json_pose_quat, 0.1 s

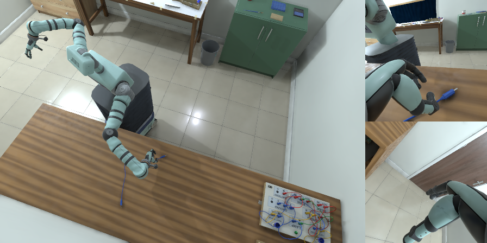R 244 -551 187, -1 -15 -99, 100 -1 -1, 81, tips 13 -10 103, 18 89 104, 3 90 105. L 306 631 49, -50 34 -80, 61 79 -4, 14, tips 14 -21 90, 14 -58 92, 5 -36 62. Base. Camera 608 939 1384, -41 -21 -89, -57 82 7
{"right": {"position": [0.244, -0.551, 0.187], "rotation": [0.048, 0.709, 0.702, -0.057], "gripper": 0.081, "thumb": [0.013, -0.010, 0.103], "index": [0.018, 0.089, 0.104], "middle": [0.003, 0.090, 0.105]}, "left": {"position": [0.306, 0.631, 0.049], "rotation": [0.307, -0.309, -0.896, -0.086], "gripper": 0.014, "thumb": [0.014, -0.021, 0.090], "index": [0.014, -0.058, 0.092], "middle": [0.005, -0.036, 0.062]}, "base": [0.000, 0.000, 0.000]}

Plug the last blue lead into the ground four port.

{"left": {"position": [0.303, 0.633, 0.039], "rotation": [0.288, -0.290, -0.908, -0.093], "thumb": [0.014, -0.020, 0.091], "index": [0.013, -0.058, 0.092]}}
